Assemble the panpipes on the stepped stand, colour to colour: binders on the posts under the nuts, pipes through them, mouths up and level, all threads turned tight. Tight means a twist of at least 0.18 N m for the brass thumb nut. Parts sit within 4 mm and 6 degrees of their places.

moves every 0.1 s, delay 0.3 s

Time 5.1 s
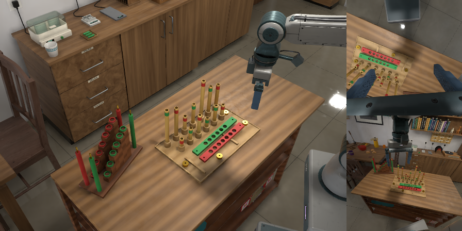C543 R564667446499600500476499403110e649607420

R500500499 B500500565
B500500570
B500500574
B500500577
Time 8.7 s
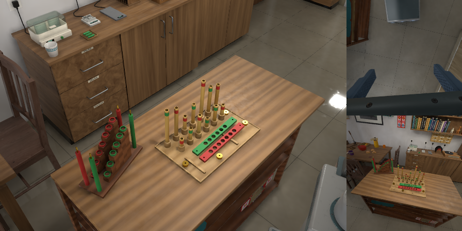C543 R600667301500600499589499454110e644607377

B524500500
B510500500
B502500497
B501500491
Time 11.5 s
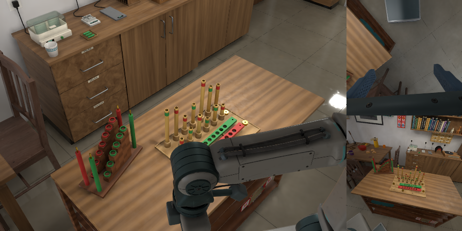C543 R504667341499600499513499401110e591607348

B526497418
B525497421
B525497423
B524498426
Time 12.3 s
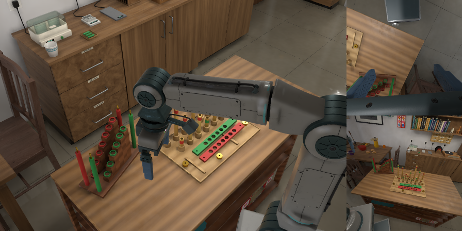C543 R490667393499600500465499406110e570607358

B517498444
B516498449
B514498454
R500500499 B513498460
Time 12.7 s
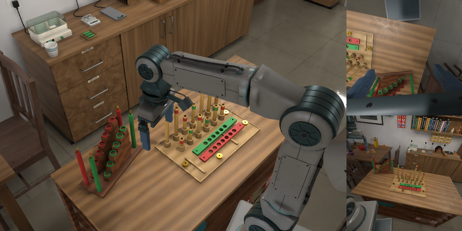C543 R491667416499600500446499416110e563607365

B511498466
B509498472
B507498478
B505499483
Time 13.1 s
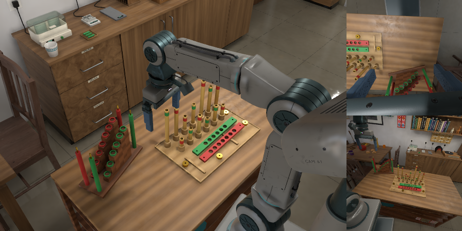C543 R495667430499600500436499423110e559607370

B503499488
hold
R500499499
hold
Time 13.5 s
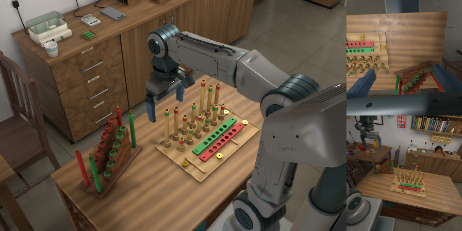C543 R496667435499600500433499426110e558607372

hold
hold
R503498503500499500460 B500500500
R506498506500497500460
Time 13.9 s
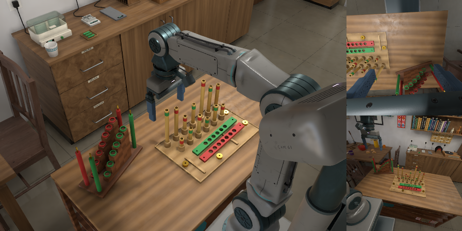C543 R496667435499600500433499426110e558607372

R513509514500494500460
R519523520500492500460
R523533525500489500500
R526536528501486499500
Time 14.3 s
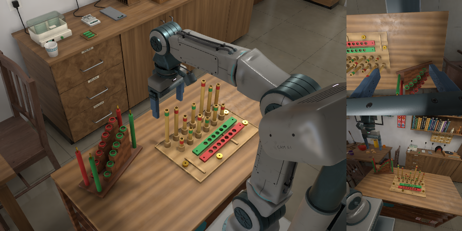C543 R499668438499600500436500423068e558607372

R528537530501483499500
R528538530500480499500
R527538529500477500500
R527538529501475500500
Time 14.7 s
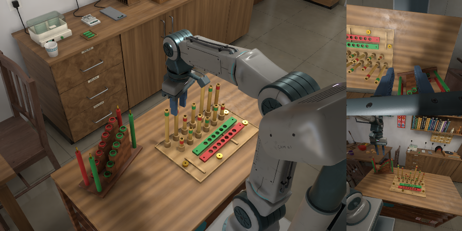C543 R508680448500600501449501414037e557607376

R527537529501475499500
R527537529501475499500
R527538530501475499500
R528538529501475499500
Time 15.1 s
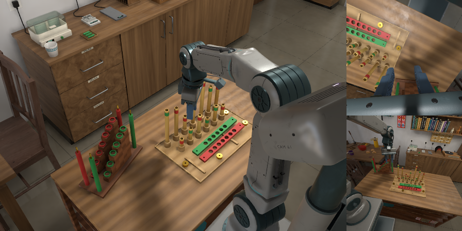C543 R520697460500600501481501402037e553608386

R527537529501475498500
R527537529501475498500
R527537529500475499500
R527538529500476499500
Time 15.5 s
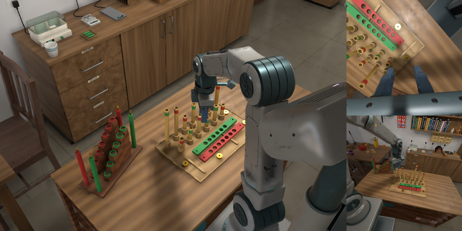C543 R532713473501600502517502401037e550611399

R527538530501479499500
R526538529501481499500
R525539527501484499500
R522542524501488499500
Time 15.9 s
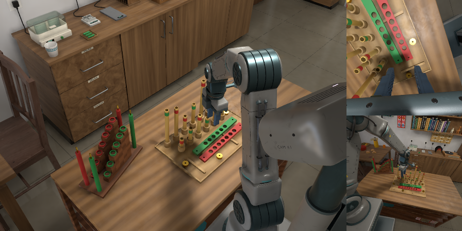C543 R545731487503600504553502415037e550617416

R517546518500491499500
R511548512500493500500
R506540507
R502528502501499500500
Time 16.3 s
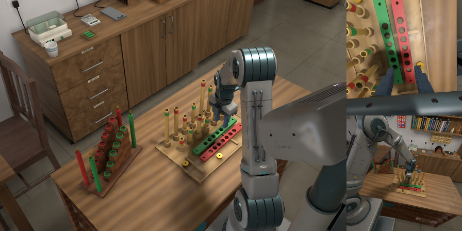C543 R554749497504600504568501427037e553628433

R499514500
hold
hold
hold
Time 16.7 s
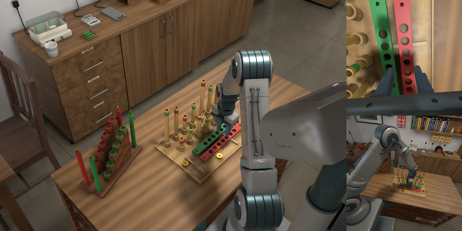C543 R556762499503600505571501429037e554635441

hold
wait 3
R501509498
R503519496500499499500
R504525496
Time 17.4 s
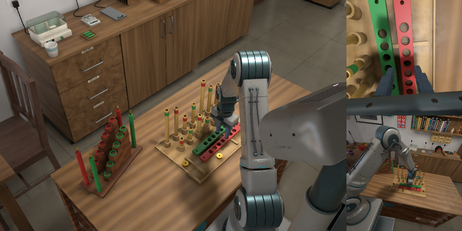C543 R556762499503600505571501429037e554635440

R502523498500500500500
R501518499
R500513500
hold
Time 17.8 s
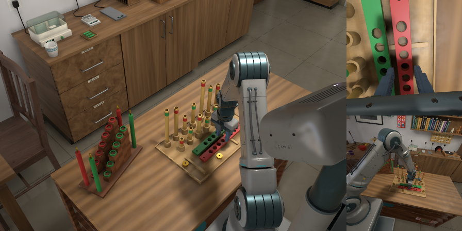C543 R557770497504600505571500430037e554639445

R500502500
hold
R500500500500500500463
hold
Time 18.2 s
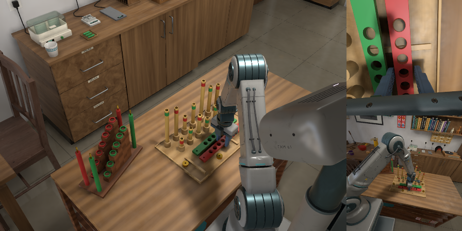C543 R557774497504600505571501430037e554642447

hold
hold
R500494500
R500485500
R499472499
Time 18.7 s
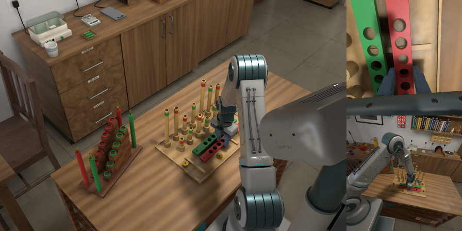C543 R557774497504600505571501430031e554642447

R498459498
R494451497500499500500
R488448494
R481450491499498500500
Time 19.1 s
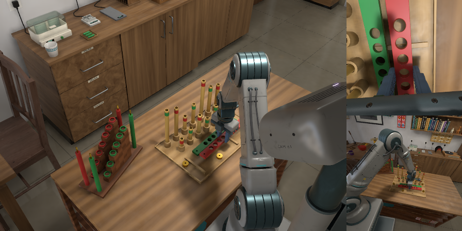C543 R556763497504600505571501430031e555635441

R473454488499498500500
R466462484499498500500
R459470481499497500500
R454477479499496500500
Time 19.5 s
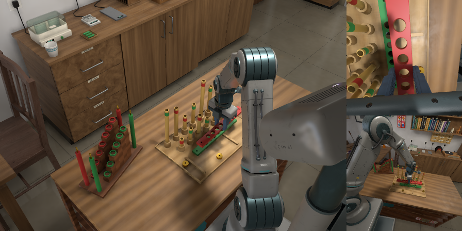C543 R549742493503600505573501431031e553623427

R452482479499496500500
R451484480499496501500e483494483
R450484482499496501500
R449484484499496500500
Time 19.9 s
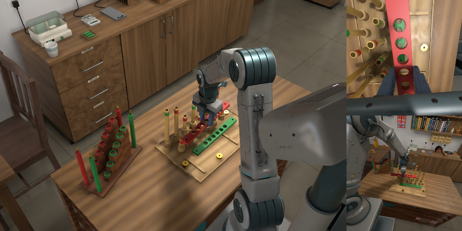C543 R530732485503600504576500435031e547618417

R449484486499496500500
R449484487499496501500
R449484488499496501500
R448484489500496501500
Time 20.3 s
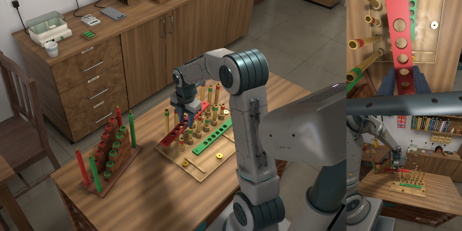C543 R508725478503600503580500440031e541617412

R447484491500496501500
R447484492499496501500
R447484494499496501500
R447484496499496501500
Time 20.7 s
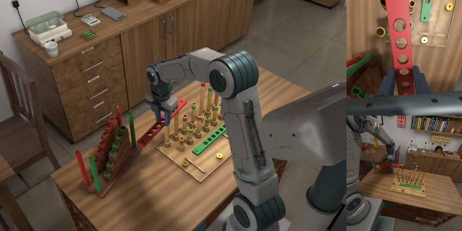C543 R486718473501600502583500444031e534618411

R447484496500496501500
R447484497500497501500
R447484498500498501500
R447486500499498501500
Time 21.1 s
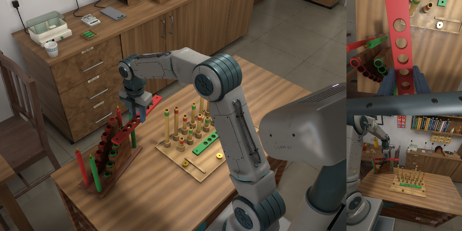C543 R464711471500600501586500449031e524623414

R447489501
R454501502500498500500
R466518501
R479528501
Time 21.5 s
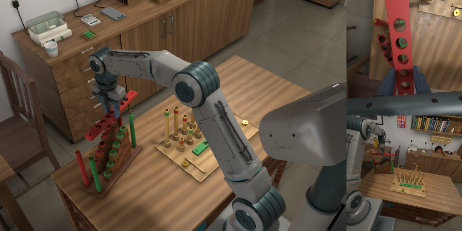C543 R441705471500600500588500452031e511633419

R491528501
R498520501500500501500
R501509500
R501502500
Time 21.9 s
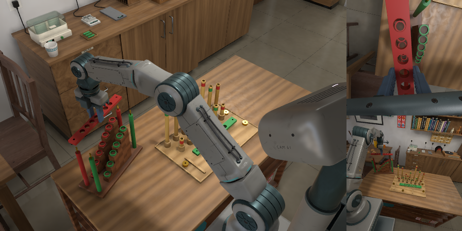C543 R431714471500600500588500453031e502643422

hold
hold
hold
R500500500
R500502500
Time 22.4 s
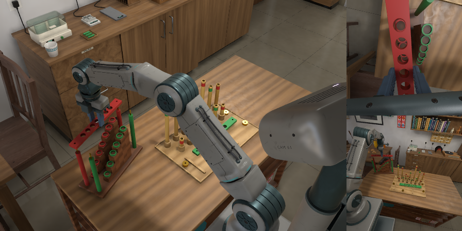C543 R431717471499600500588501453031e503643422

R500504500
R500506501
R500506501
R501506501
R501505500
R500505500
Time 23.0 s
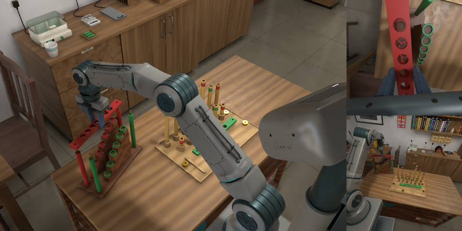C543 R431719471499600500588501453031e502643422

R500505500
R500505500
R500505500
R500506500
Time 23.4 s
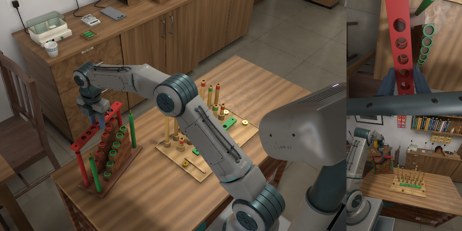C543 R431722471499600500588501453031e502644423

R500506500
R500506500
R500505500
R500506500
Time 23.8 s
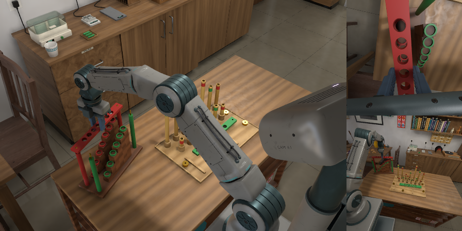C543 R431724471499600500588501453031e502644423

hold
hold
R500501500500500500510
R500501500500500500509
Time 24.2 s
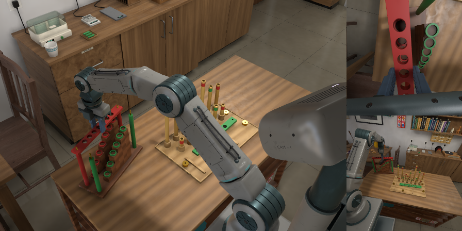C543 R431726471499600500588501453031e501645423

hold
hold
R500498500
R500490500
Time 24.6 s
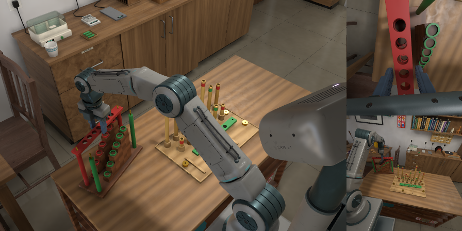C543 R431726471499600500588501453040e501645423

R501478500500500500504
R506469500
R512466501
R527477502
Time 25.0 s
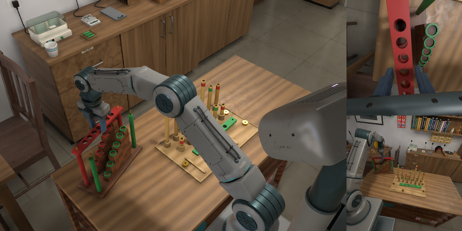C543 R431722471499600500588501453044e502644423

R542493502500501499500
R552504503500502499500
R555507504500502500500
R555507506500502500500
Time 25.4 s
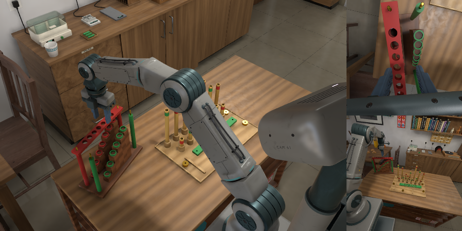C543 R441713472500600500588501453044e510635420

R556507507500503499500
R555508508501504499500
R555509510501504499500
R555508511501504499500
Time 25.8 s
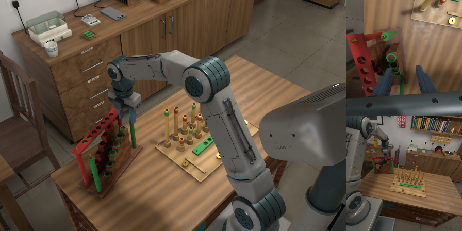C543 R468717475500600501586500449044e524625417

R555508513500505499500
R554508514500505499500
R553508516501504499500
R552508517501504499500
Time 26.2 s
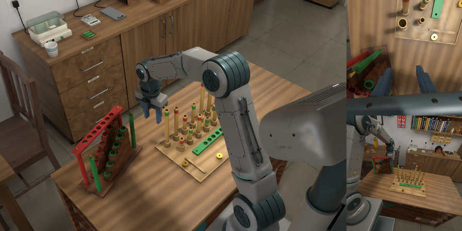C543 R491720480501600502582500443044e534620415

R552508519501505499500
R552508521501505499500
R551508523501504499500e511503510
R550508525500504499500
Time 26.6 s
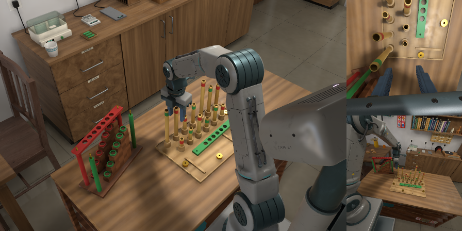C543 R513724487502600503578500438044e542619417

R548510526500504499500
R546517526501504500500
R542525524501503500500
R533536520501503500500
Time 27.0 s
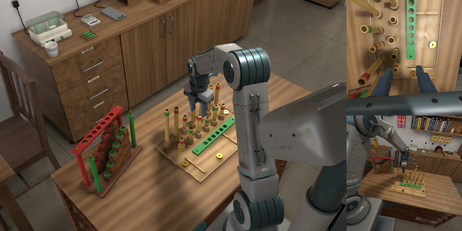C543 R532727496503600504575500434044e547621422

R525545515
R517551510501502499500
R510552506
R504544502
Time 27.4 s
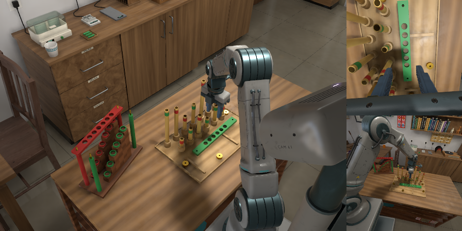C543 R548744505504600504572500431044e552629434

R501532500
R500517500
R500506500
R500501500
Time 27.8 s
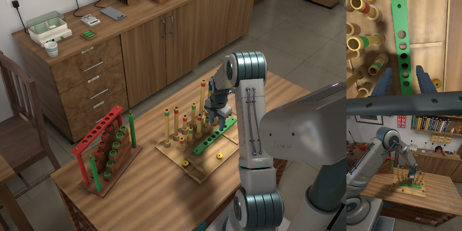C543 R550760507504600505571500430044e552638443

hold
hold
R500508500
R500517499
R500523499
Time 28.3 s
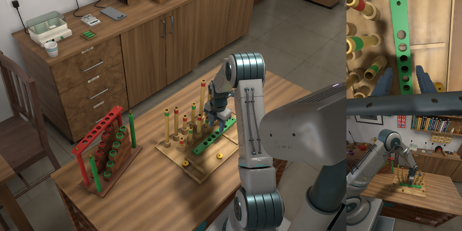C543 R550762507504600505571500430044e551639444

R500524500
R500519500
R500514500
R500507500
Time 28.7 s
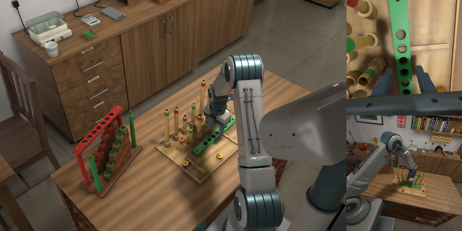C543 R550770506505600505571500430044e551643448

hold
hold
R500500500500500500460
R500500500500500500460
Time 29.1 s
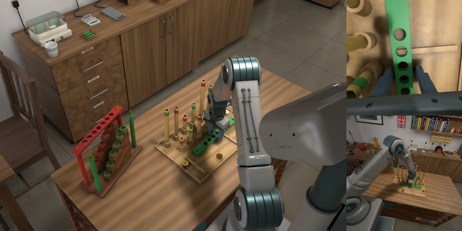C543 R550774506505600505571500430044e551646450

R500500500500500500490
R500500500500500500490
R500496500500500500490
R500487500
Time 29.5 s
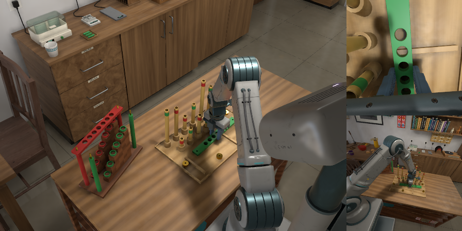C543 R550774506505600505571500430031e551646450

R499474499e499484487
R496459497e498475479
R491450493500499500500e497470473
R483449487e495469469
R475455481499498500500e492472468
